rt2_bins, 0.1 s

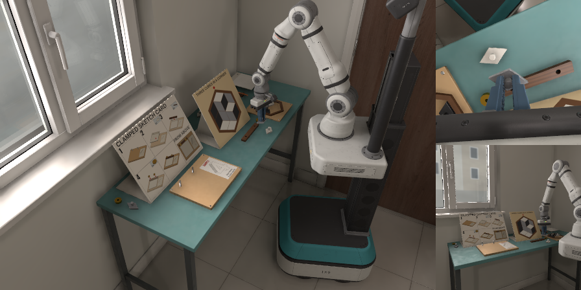R 397 -145 81, -7 7 -99, 64 77 1, 10. Base. Camera 413 1506 1231, 10 -77 -63, -99 -12 -1

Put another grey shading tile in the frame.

0 124 107 128 128 127 111 255 128 128 128
